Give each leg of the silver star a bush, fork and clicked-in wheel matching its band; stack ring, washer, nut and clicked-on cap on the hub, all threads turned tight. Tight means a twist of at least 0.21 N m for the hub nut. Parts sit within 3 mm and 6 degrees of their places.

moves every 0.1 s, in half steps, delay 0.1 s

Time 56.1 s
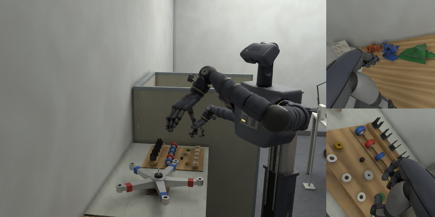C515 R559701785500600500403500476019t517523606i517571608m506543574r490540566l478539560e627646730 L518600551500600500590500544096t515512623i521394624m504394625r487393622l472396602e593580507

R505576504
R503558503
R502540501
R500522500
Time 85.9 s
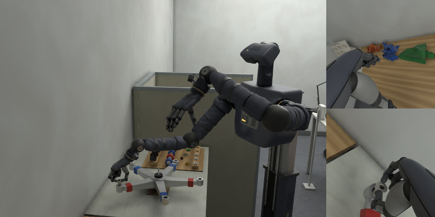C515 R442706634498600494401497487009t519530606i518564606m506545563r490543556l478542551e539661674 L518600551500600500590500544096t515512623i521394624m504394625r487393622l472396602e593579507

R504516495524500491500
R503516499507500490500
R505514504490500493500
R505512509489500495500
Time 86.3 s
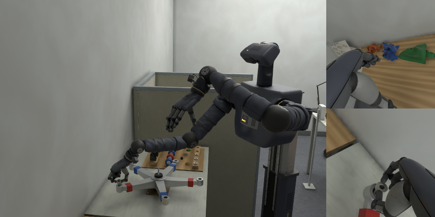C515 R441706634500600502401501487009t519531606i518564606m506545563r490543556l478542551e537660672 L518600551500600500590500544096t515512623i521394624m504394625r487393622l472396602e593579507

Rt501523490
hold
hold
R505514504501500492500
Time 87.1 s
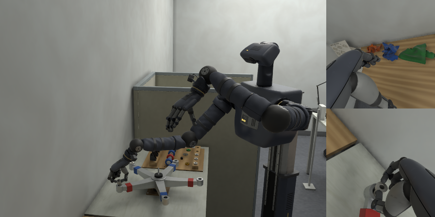C515 R441706634502600498401501487009t519531606i518564606m506545563r490543556l478542551e536659672 L518600551500600500590500544096t515512623i521394624m504394625r487393622l472396602e593579507

hold
R505516504501500494500
R503516503502500486500
hold
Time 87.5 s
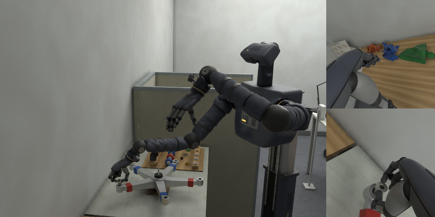C515 R442706634498600498401498487009t519531606i518564606m506545563r490543556l478542551e539662674 L518600551500600500590500544096t515512623i521394624m504394625r487393622l472396602e593579507

hold
R507514503502498496500
hold
hold
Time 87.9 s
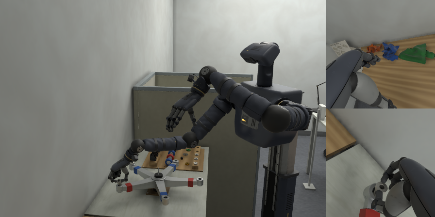C515 R442706634501600498401501487009t519531606i518564606m506545563r490543556l478542551e538661673 L518600551500600500590500544096t515512623i521394624m504394625r487393622l472396602e593579507

R506510505
R506508505t500523489
R505508502
R505508502
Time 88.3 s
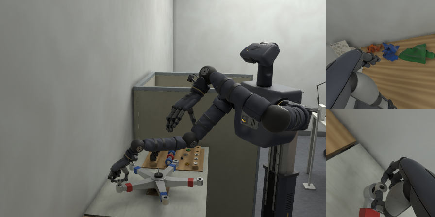C515 R442706634502600499401501487009t518531606i518564606m506545563r490543556l478542551e538660673 L518600551500600500590500544096t515512623i521394624m504394625r487393622l472396602e593579507

hold
hold
R504502502
R500498500498500499500
R500496500491500509500
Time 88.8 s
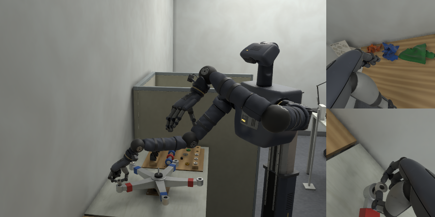C515 R442706634502600499401502487009t518531607i518564606m506545563r490543556l478542551e537660673 L518600551500600500590500544096t515512623i521394624m504394625r487393622l472396602e593579507

R503494503483500519500
R506496505478498525500
R504496506475496526500
R505498504475496526500
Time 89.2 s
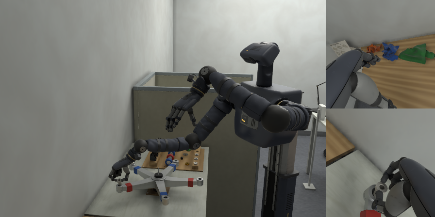C515 R442705634488598486402487486009t518531607i518564607m506545563r490543556l478542551e545666678 L518600551500600500590500544096t515512623i521394624m504394625r487393622l472396602e593579507

R503500503479498523500
R502502501487500514500
hold
hold
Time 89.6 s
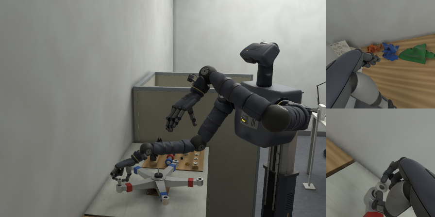C515 R442705634476594474405472488009t518531607i518564607m506545563r490543556l478542551e550669681 L518600551500600500590500544096t515512623i521394624m504394625r487393622l472396602e593579507

hold
R500500500498500499500
R500502500496500498500
R500504500
R500506500
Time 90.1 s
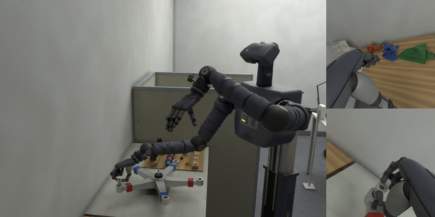C515 R442705634477593472405473488009t518531607i518564607m506545563r490543556l478542551e550669682 L518600551500600500590500544096t515512623i521394624m504394625r487393622l472396602e593579507

R501506498
R501508498
R500508500
R502506501
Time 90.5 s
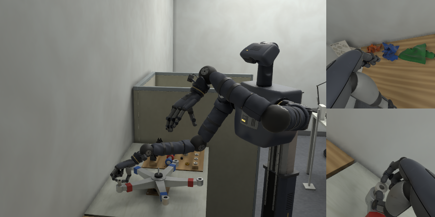C515 R442706634477593472405473488009t518531607i518564607m506545563r490543556l478542551e550669681 L518600551500600500590500544096t515512623i521394624m504394625r487393622l472396602e593579507

hold
hold
R500500500
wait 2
R500502500
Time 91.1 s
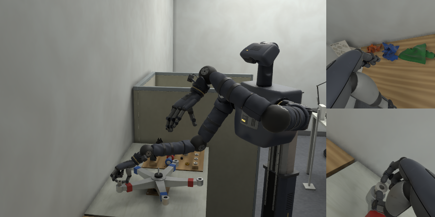C515 R442707634477593472405473488009t517531607i518564607m506545563r490543556l478542551e550669681 L518600551500600500590500544096t515512623i521394624m504394625r487393622l472396602e593579507

R500506500
R500506500
R500504500t500518492i504481487
R500502500t500506498i501492497
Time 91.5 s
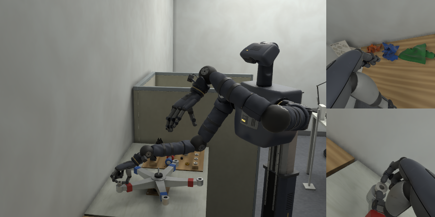C515 R442708634477593472405473488009t517531607i518564607m506545563r490543556l478542551e550669681 L518600551500600500590500544096t515512623i521394624m504394625r487393622l472396602e593579507

Rt500499500i500501500
Rt500498500i499502500
Rt500496501i500503499
Rt500496500i500504500
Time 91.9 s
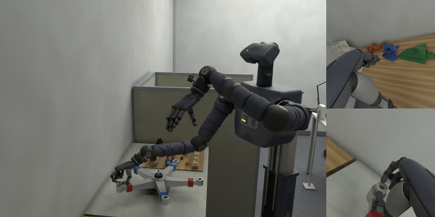C515 R442708634477593472405473488011t517529607i518565607m506545563r490543556l478542551e550669681 L518600551500600500590500544096t515512623i521394624m504394625r487393622l472396602e593579507

Rt500495500i500505500m500499505r500498504l500499504
Ri499504501m500498507l500499503
Rt500498499m500498507r500498507l501498506
Rm500500506r500500504l500500503
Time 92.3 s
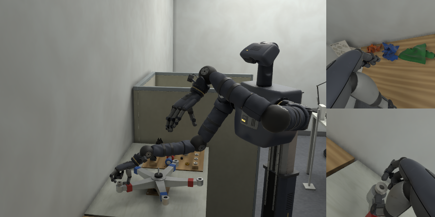C515 R442708634477593472405473488019t517523607i517571607m506543568r490541559l478540554e550669681 L518600551500600500590500544096t515512623i521394624m504394625r487393622l472396602e593579507

R500500500501500498500m500500505r500500504l500500503
R500500500515500487500l500500502
R501498498529502474500r500500502
R499494497537504466500
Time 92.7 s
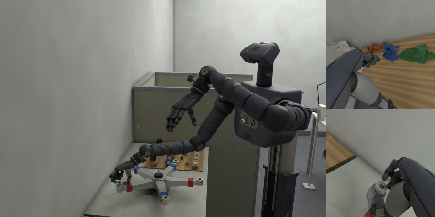C515 R442708634483596479403480487019t517523606i517571608m506543574r490541564l478540558e549668680 L518600551500600500590500544096t515512623i521394624m504394625r487393622l472396602e593579507

R499496497536506468500r500499501l501500501
R498496499524504480500r500499501
hold
Rl500499501
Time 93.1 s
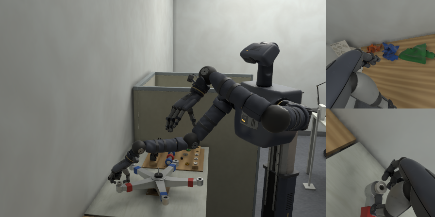C515 R442708635500600500401500488019t517523606i517571608m506543574r490540566l479540559e539662673 L518600551500600500590500544096t515512623i521394624m504394625r487393622l472396602e593579507

hold
R502498501
R500488500
R499480502t500504500i500496500
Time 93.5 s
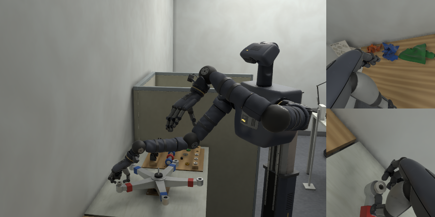C515 R443707635500600500401500488019t517523606i517571608m506543574r490540566l478539560e539662673 L518600551500600500590500544096t515512623i521394624m504394625r487393622l472396602e593579507

R499482502t500511500i501489500
R499492502t500506499i501494498m500500499r500500499l500501499
Rt500499500i500498500m500501500r500500501l501500500
Rt500504500i500497500
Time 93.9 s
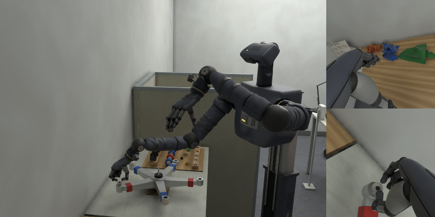C515 R442705635500600500401500488008t517531606i518563607m506543574r490540565l478539559e539662673 L518600551500600500590500544096t515512623i521394624m504394625r487393622l472396602e593579507

Rt501505498i502490497m500500499r500500499l500500499
Rt501500500i500497500m500500501r500501500l500501500
Rt500501500m500500501r500501500l500501500
Rt501509497i501493497m500500499r500500499l500500499
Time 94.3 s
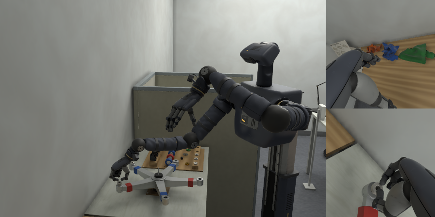C515 R442705635500600500401500488005t518532606i518559607m506544574r490541566l479540559e539661673 L518600551500600500590500544096t515512623i521394624m504394625r487393622l472396602e593579507

Rt500501501i500500501m499500500r500499500l500499500
R500502500t501505498i501495498m500500499r500500499l500500499
R500508500t499497502i499505502m500500501r500500501l500500501
R500512500
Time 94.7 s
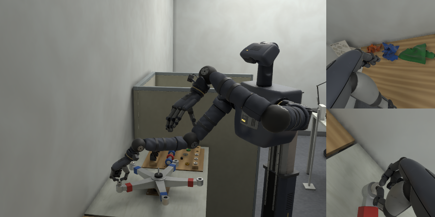C515 R442705635500600500401500488000t518537605i519555606m506544573r490540565l478539559e539661673 L518600551500600500590500544096t515512623i521394624m504394625r487393622l472396602e593579507

R500514500t499497502i499504502
R500516500
R502516501
R502520501
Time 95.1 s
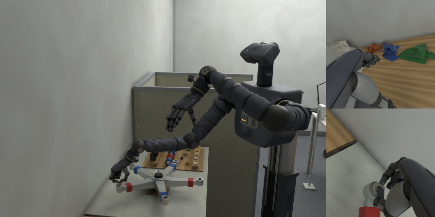C515 R442707635500600499401499488001t517536606i518559607m506544574r490540566l478539560e539661673 L518600551500600500590500544096t515512623i521394624m504394625r487393622l472396602e593579507

R502524501t500498501i500501501
R502528501
R502528501t500498502
R504528500i499502502
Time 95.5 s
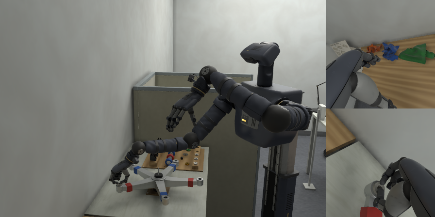C515 R442709635499600499401499488001t517535605i519558606m506544574r490540566l478539560e539662672 L518600551500600500590500544096t515512623i521394624m504394625r487393622l472396602e593579507

R504530500
R504534500t501498503i499503503
hold
hold
R504534502503500488500t501497504i499504504
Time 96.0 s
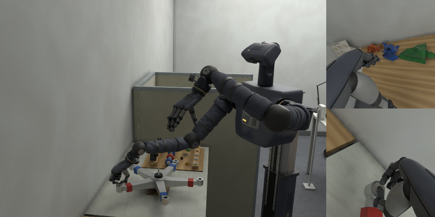C515 R442709635498600499401498488001t517535605i519558606m506544574r490540566l478539560e539661672 L519599551500600500590500544096t515512623i521394624m504394625r487393622l472396602e593579507

R504534502504500482500
R504534500493500490500t501497504
R506534501485500504500i498505505
R506534501497500512500t501497504i498506505
